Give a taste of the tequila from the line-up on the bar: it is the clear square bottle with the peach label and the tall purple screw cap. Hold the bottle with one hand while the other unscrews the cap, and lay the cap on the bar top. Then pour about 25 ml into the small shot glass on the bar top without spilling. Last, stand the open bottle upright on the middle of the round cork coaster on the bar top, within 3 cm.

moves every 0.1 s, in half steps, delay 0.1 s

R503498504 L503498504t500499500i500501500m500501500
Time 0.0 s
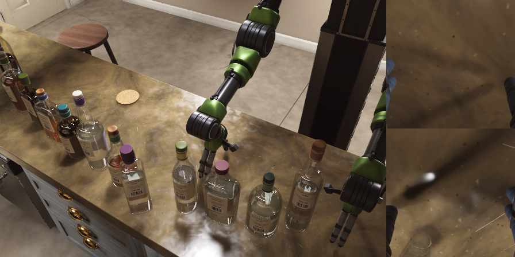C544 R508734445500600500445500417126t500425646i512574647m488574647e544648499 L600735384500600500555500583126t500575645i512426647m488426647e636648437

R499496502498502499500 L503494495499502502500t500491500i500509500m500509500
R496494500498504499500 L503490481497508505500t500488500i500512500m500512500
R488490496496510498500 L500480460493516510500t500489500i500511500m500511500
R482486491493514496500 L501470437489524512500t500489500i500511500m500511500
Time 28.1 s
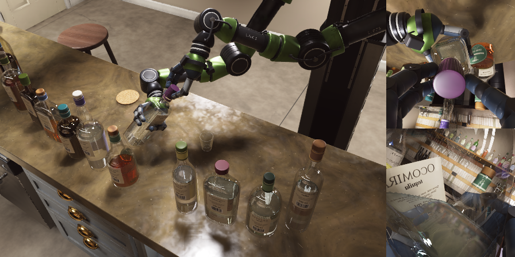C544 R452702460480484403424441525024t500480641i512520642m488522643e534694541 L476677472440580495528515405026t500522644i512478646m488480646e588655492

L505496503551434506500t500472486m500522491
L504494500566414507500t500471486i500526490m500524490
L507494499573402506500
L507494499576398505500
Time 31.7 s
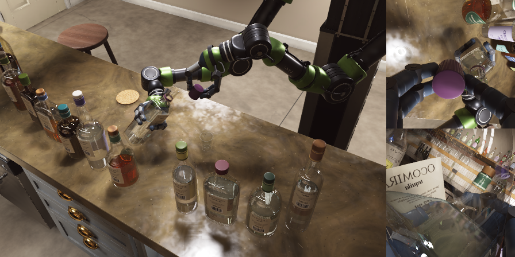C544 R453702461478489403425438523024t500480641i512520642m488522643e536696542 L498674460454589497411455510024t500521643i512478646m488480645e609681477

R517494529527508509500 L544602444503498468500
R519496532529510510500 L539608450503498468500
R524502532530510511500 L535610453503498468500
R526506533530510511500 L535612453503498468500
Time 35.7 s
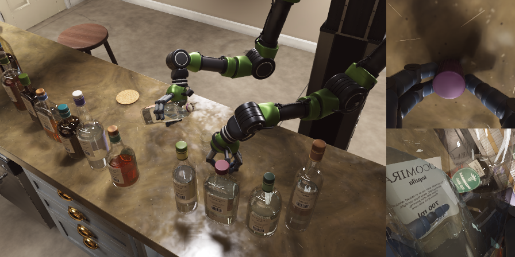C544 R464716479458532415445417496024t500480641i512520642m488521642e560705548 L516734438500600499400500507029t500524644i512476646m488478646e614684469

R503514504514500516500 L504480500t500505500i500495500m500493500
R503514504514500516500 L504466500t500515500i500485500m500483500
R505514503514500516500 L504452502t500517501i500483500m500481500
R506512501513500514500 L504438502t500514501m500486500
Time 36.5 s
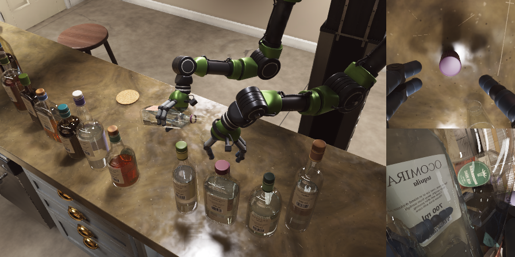C544 R464723479452535419460410485024t500480641i512520642m488521642e565706548 L516717438500600499400500507068t500543645i512458646m488458646e612682468

R504500502506500505500 L504472502
L504484502
hold
R504494502504500500500
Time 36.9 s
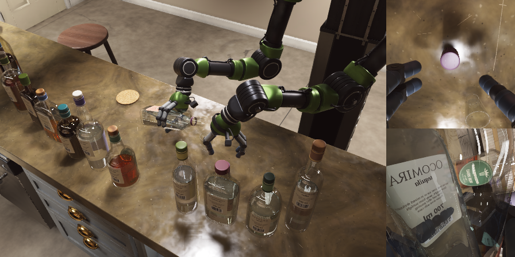C544 R464724479452535420461409484024t500480641i512520642m488521642e565706549 L516714438500600499400500507068t500543645i512457646m488458646e611681468

hold
L504498500
hold
hold
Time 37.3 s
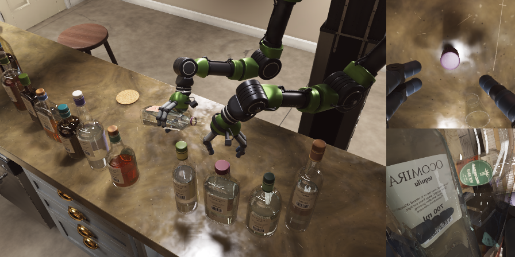C544 R464724479452536420461409483024t500480641i512520642m488521642e565706548 L516714438500600499400500507068t500543645i512457646m488458646e611681468

R504496502504500502500
R504498502506500505500
R506500501508502506500
R506500501507502508500
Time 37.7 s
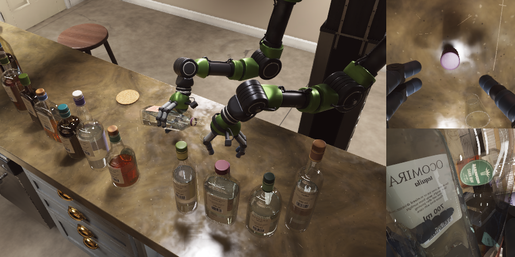C544 R464725479451536421463409482024t500480641i512520642m488521642e565706548 L516714438500600499400500507068t500543645i512457646m488458646e611681468

R506502501507502508500
R505504503507502508500
R504502500507502508500
R504500500509500509500
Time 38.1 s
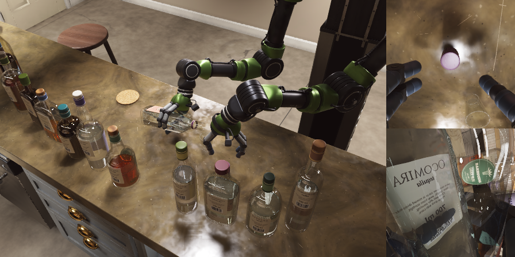C544 R464726479448536422467408480024t500480641i512520642m488521642e568707549 L516714438500600499400500507068t500543645i512457646m488458646e611681468

R504494502507500508500t500526488i500481495m500480495
R504488502507500508500
R503486504506500505500
R504488502506500505500
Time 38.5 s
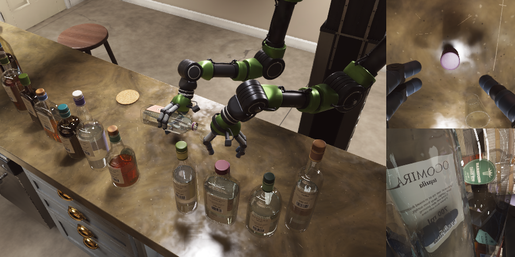C544 R464726479447535423471407477023t500481641i512520643m488522643e568707549 L516714438500600499400500507068t500543645i512457646m488458646e611681468

R504490502
hold
hold
hold
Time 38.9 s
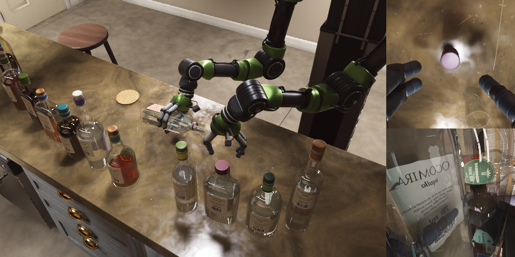C544 R464725479446535424472407476023t500481641i512520643m488522643e569707549 L516714438500600499400500507068t500543645i512457646m488458646e611681468

hold
hold
hold
hold
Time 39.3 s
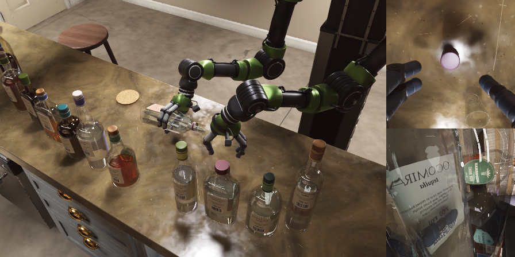C544 R464725479446535424472407476023t500481641i512520643m488522643e569707549 L516714438500600499400500507068t500543645i512457646m488458646e611681468

hold
hold
hold
hold
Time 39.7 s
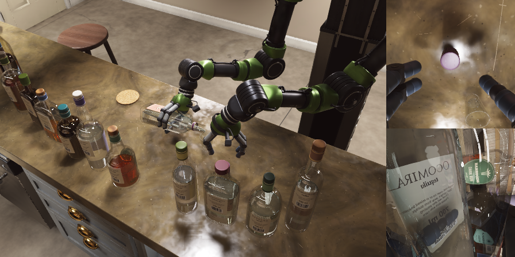C544 R464725479446535424472407476023t500481641i512520643m488522643e569707549 L516714438500600499400500507068t500543645i512457646m488458646e611681468

hold
R504492502504500502500
R504490502
hold
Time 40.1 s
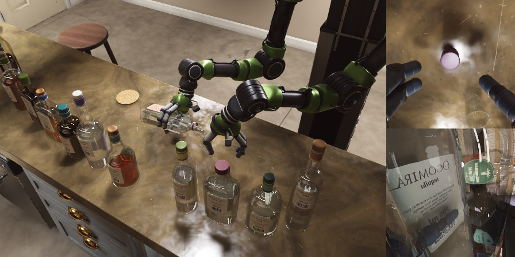C544 R464725479446535424473407476023t500481641i512520643m488522643e569707549 L516714438500600499400500507068t500543645i512457646m488458646e611681468

R505490503504500502500
hold
hold
hold
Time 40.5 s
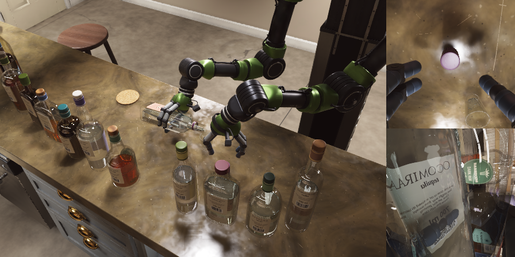C544 R464725480446535424473407476023t500481641i512520643m488522643e569707549 L516714438500600499400500507068t500543645i512457646m488458646e611681468

hold
hold
hold
hold
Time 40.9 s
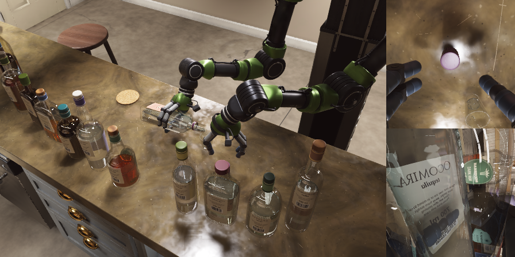C544 R464725480446535424473407476023t500481641i512520643m488522643e569707549 L516714438500600499400500507068t500543645i512457646m488458646e611681468

hold
hold
hold
hold
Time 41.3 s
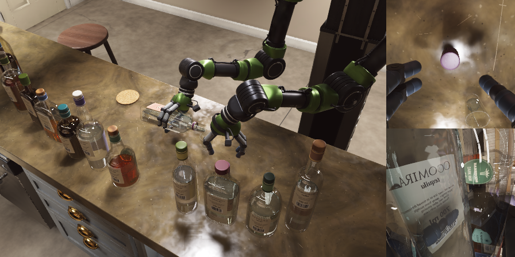C544 R464725480446535424473407476023t500481641i512520643m488522643e569707549 L516714438500600499400500507068t500543645i512457646m488458646e611681468

hold
hold
hold
R504492502504500502500
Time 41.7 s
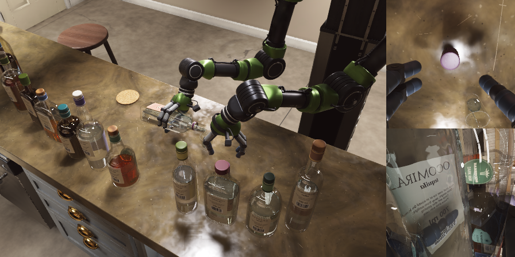C544 R464725480446535424473407476023t500481641i512520643m488522643e569707549 L516714438500600499400500507068t500543645i512457646m488458646e611681468

hold
hold
hold
hold
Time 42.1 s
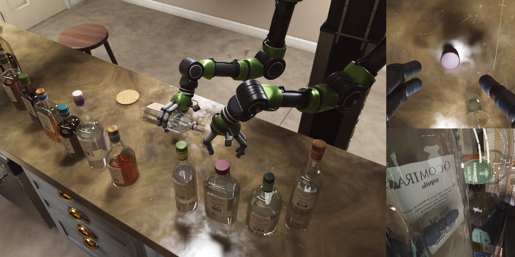C544 R464725480445535424474407475023t500481641i512520643m488522643e569707549 L516714438500600499400500507068t500543645i512457646m488458646e611681468

hold
hold
hold
hold
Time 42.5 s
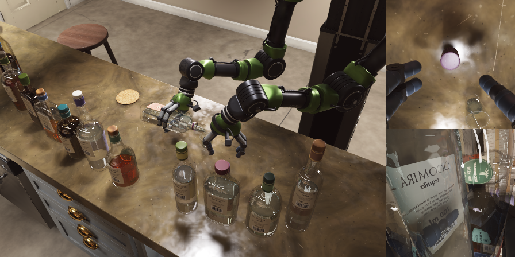C544 R464725480445535424474407475023t500481641i512520643m488522643e569707549 L516714438500600499400500507068t500543645i512457646m488458646e611681468

hold
hold
hold
hold
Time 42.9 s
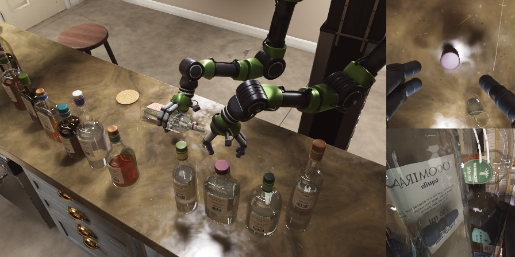C544 R464725480445535424474407475023t500481641i512520643m488522643e569707549 L516714438500600499400500507068t500543645i512457646m488458646e611681468

hold
hold
hold
hold
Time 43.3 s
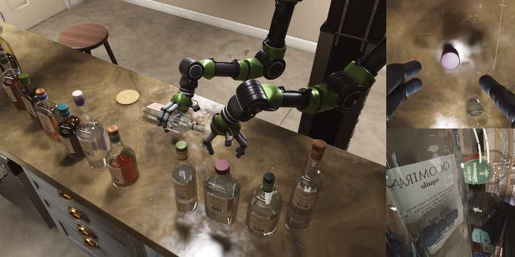C544 R464725480445535424474407475023t500481641i512520643m488522643e569707549 L516714438500600499400500507068t500543645i512457646m488458646e611681468

hold
hold
hold
hold
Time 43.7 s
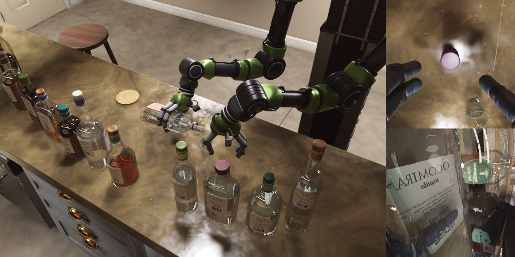C544 R464725480445535424474407475023t500481641i512520643m488522643e569707549 L516714438500600499400500507068t500543645i512457646m488458646e611681468

R504494500
R507500499502500496500
R508504497497500492500
R510504498495500488500
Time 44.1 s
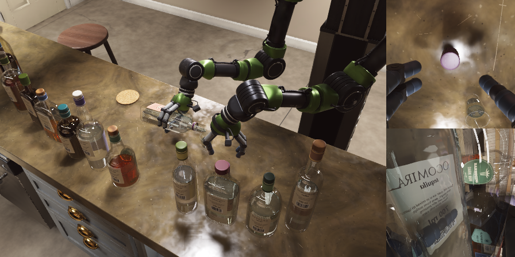C544 R464725479446536424472407476023t500481641i512521643m488522643e569707549 L516714438500600499400500507068t500543645i512457646m488458646e611681468

R510498498493500487500
R509494500496500491500
hold
R504494500
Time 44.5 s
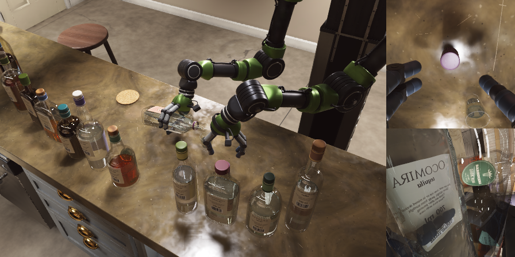C544 R465726479448535422466408481023t500481641i512521643m488522643e568707549 L516714438500600499400500507068t500543645i512457646m488458646e611681468

hold
hold
hold
hold
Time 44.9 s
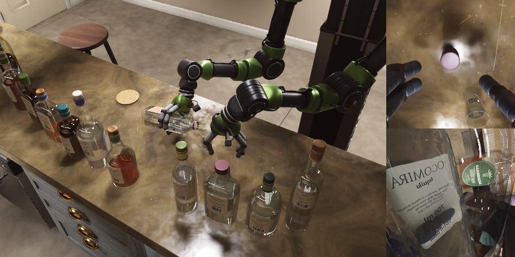C544 R465726478448535422466408481023t500481641i512521643m488522643e568707549 L516714438500600499400500507068t500543645i512457646m488458646e611681468

R504494502
hold
hold
R504494502
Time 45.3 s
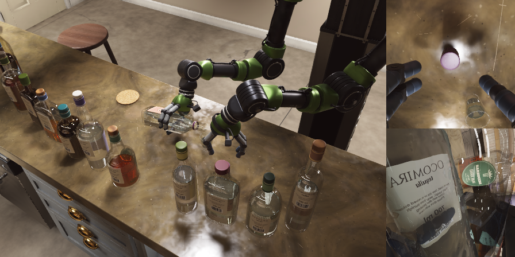C544 R465726479448535422466408481023t500481641i512521643m488522643e568707549 L516714438500600499400500507068t500543645i512457646m488458646e611681468

hold
hold
hold
hold
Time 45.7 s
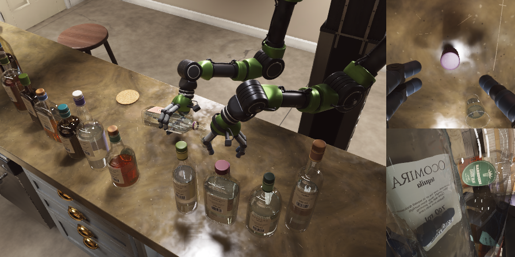C544 R465726479448535422466408481023t500481641i512521643m488522643e568707549 L516714438500600499400500507068t500543645i512457646m488458646e611681468

hold
hold
hold
hold
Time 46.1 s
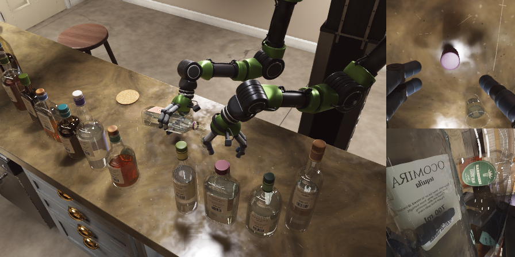C544 R465726479448535422466408481023t500481641i512521643m488522643e568707549 L516714438500600499400500507068t500543645i512457646m488458646e611681468

hold
R506488501500500496500
R509480500495498488500
R510468498489498478500
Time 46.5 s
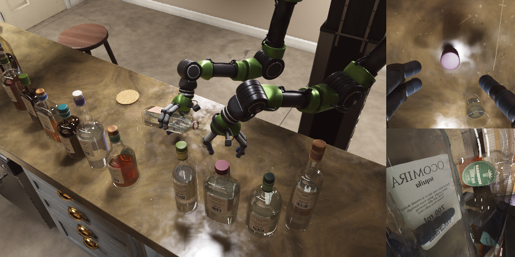C544 R466725478450535421463409482023t500481641i512521643m488522643e567707549 L516714438500600499400500507068t500543645i512457646m488458646e611681468

R511458497481500470500
R499448506478504468500
R483442520475508469500
R457436541473512473500
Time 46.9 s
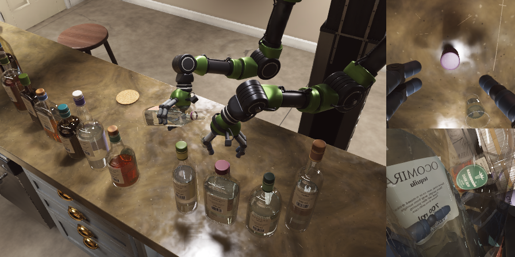C544 R464716480454532417444417498023t500481641i512521643m488522643e562706548 L516714438500600500400500507068t500543645i512457646m488458646e611681468

R438434556473516475500
R425434567472520476500
R422438570471520478500
R422444573471522478500
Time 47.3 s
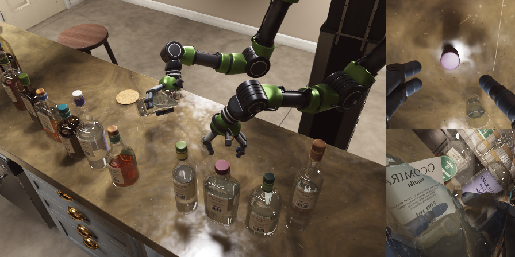C544 R452707490450524417434427518023t500481641i512521643m488522643e552703550 L516714438500600499400500507068t500543645i512457646m488458646e611681468

R425450572472522479500
R430456572472522479500
R431462573471522478500
R433470574471522478500
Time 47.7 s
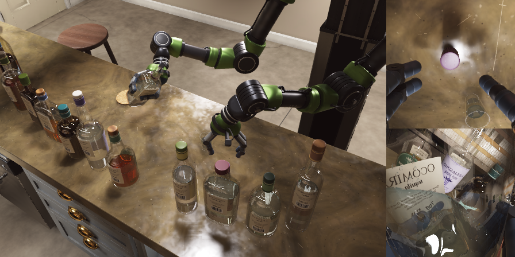C544 R438699503441516421429442541023t500481641i512521643m488522643e543700554 L516714438500600499400500507068t500543645i512457646m488458646e611681468

R433478574471522478500
R438486574472522479500
R439494575473522477500
R444500575472522476500
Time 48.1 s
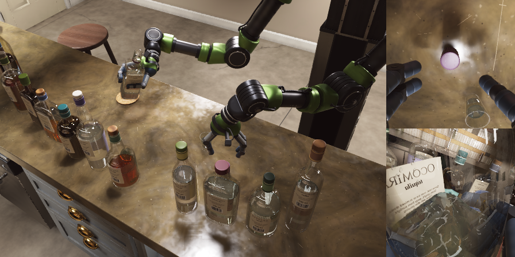C544 R425698516433510427429462560023t500481641i512521643m488522643e536696559 L516714438500600499400500507068t500543645i512457646m488458646e611681468

R447508576471522478500
R453516575472522479500
R456520572474520480500
R464522562478518482500
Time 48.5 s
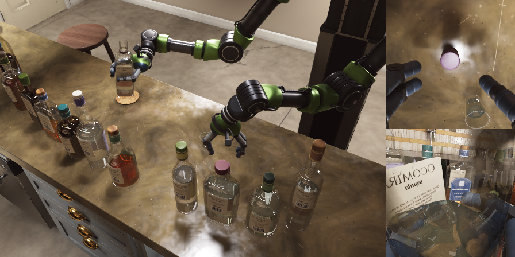C544 R415701530425506434434484574023t500481641i512521643m488522643e531693563 L516714438500600499400500507068t500543645i512457646m488458646e611681468

R474518552481514484500
R484514537488512487500
R492508525493508492500
R498502513t500524490
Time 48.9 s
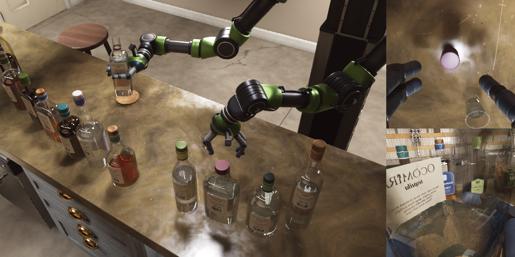C544 R410705538421505439439497579023t500481641i512521643m488522643e528691566 L516714438500600499400500507068t500543645i512457646m488458646e611681468

R501496507499502497500
hold
hold
R504494500502500496500
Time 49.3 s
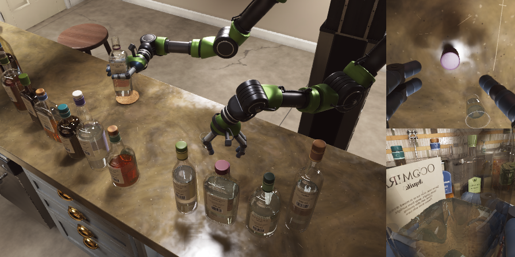C544 R410705539420505440440498580023t500481641i512521643m488522643e528690566 L516714438500600499400500507068t500543645i512457646m488458646e612681468

hold
hold
R504492500501500498500
R504496500
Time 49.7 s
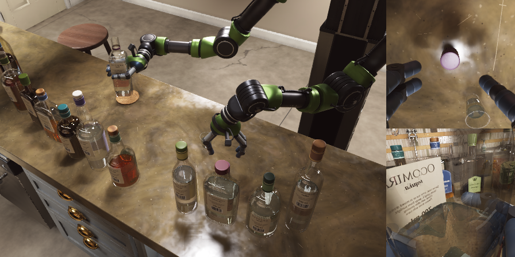C544 R410706539420506440440499580023t500481641i512521643m488522643e528690566 L516714438500600499400500507068t500543645i512457646m488458646e611681468

R504502500
R504506500
R505506498
R505506498
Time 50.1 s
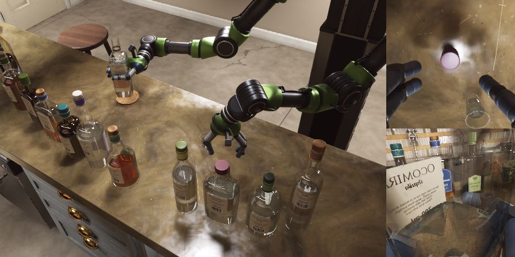C544 R410707538420506440440499580023t500481641i512521643m488522643e528690566 L516714438500600499400500507068t500543645i512457646m488458646e611681468

R507508499
R506508501
R504506500
R504510500
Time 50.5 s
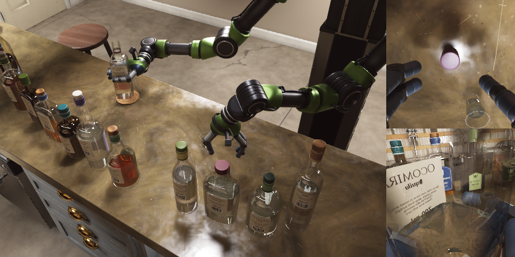C544 R410709538420506440440499580023t500481641i512521643m488522643e527690566 L516714438500600499400500507068t500543645i512457646m488458646e611681468

R505492503
R505492503
hold
hold
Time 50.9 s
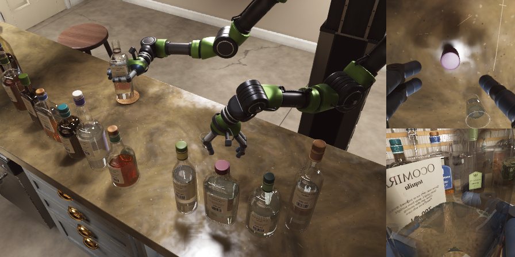C544 R410709538420507440440499580023t500481641i512521643m488522643e527690566 L516714438500600499400500507068t500543645i512457646m488458646e611681468

hold
hold
R504496502499500502500t500513496i500490498m500489498
R504496502t500499500i500499500m500499500
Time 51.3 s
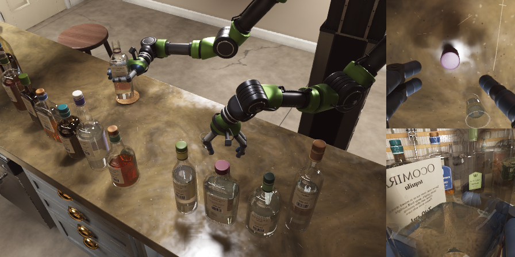C544 R410709538420506440440499580024t500481641i512521643m488522643e527690566 L516714438500600499400500507068t500543645i512457646m488458646e611681468

Rt500499500i500501500m500501500
Rt500498500i500502500m500502500
Rt500499500i500502500m500502500
Rt500491501i500508501m500508501
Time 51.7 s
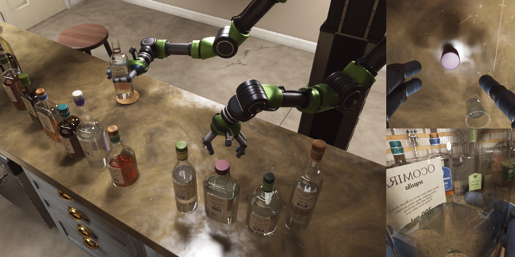C544 R410709538420505440440499580032t500477642i512525643m488526644e527690566 L516714438500600499400500507068t500543645i512457646m488458646e611681468

Rt500478503i500521502m500520502
Rt500465502i500533501m500533501
Rt500466501i500531501m500530501
Rt500475501i500525501m500522501
